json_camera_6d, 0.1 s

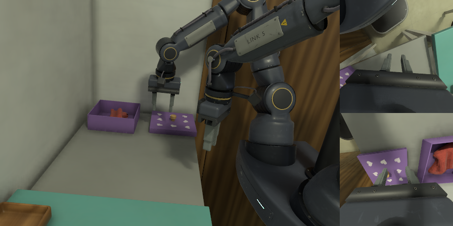R -28 -20 992, -9 85 52, -99 -10 0, 50. L 106 80 699, -10 93 37, -49 28 -83, 26. Base. Camera 445, 10 -92 -37
{"right": {"position": [-0.028, -0.020, 0.992], "rotation": [-0.059, 0.520, -0.852, -0.994, -0.105, 0.005], "gripper": 0.050}, "left": {"position": [0.106, 0.080, 0.699], "rotation": [0.866, 0.260, -0.427, -0.491, 0.277, -0.826], "gripper": 0.026}, "base": [0.000, 0.000, 0.000]}

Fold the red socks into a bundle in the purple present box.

{"right": {"position": [-0.071, -0.027, 0.992], "rotation": [-0.059, 0.520, -0.852, -0.995, -0.104, 0.005], "gripper": 0.030}, "left": {"position": [0.106, 0.080, 0.699], "rotation": [0.866, 0.259, -0.427, -0.490, 0.277, -0.826], "gripper": 0.026}, "base": [0.000, 0.000, 0.000]}
